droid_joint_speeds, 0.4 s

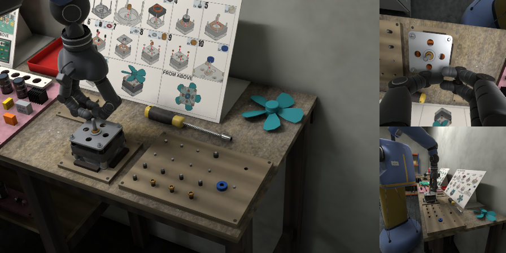R joints 113 15 -110 117 -68 14 41, 605 60 64, -1 0 -100, -86 50 0, 0, tips 0 -10 157, 15 7 158, -15 5 157. Torso joints 576. Camera 787 -917 766, 2 79 -62, 99 -9 -7

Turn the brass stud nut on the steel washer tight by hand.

[-0.05, 0.03, 0.06, -0.01, -0.07, -0.03, 0.97, 1.00, 0.000, 0.004, -0.001, 0.000, -0.003, 0.000, 0.000, 0.000, 0.000, -0.002]
